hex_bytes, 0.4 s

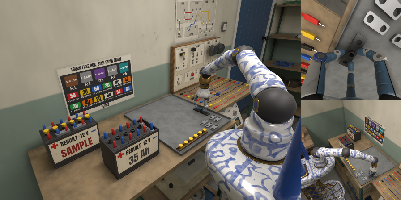R 324 630 1115, -1 100 0, -77 0 -64, 36, tips 0 -26 147, 23 13 147, -23 13 147. Base. Camera 666, -2 45 90, 100 4 0

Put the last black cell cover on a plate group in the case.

8028028827ED7EB7FFBE980080080080F8067FA800800800800800800
